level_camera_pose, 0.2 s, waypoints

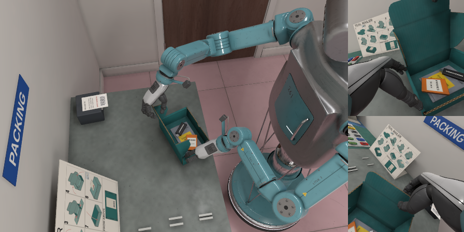R -81 972 654, 11 98 -14, -88 3 -47, 20, tips 15 30 124, 21 64 125, 4 66 125. L 77 1136 574, -20 91 36, 86 -1 51, 92, tips 16 8 125, 22 -100 126, 4 -98 126. Base. Camera 1211, -2 84 55, 100 2 0
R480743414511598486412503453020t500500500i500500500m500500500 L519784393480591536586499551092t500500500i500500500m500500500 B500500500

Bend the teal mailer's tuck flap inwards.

R479743414511598486412503453011t500503500i500495500m500495500 L519787394480592535586499552075t499488503i499507502m500502500
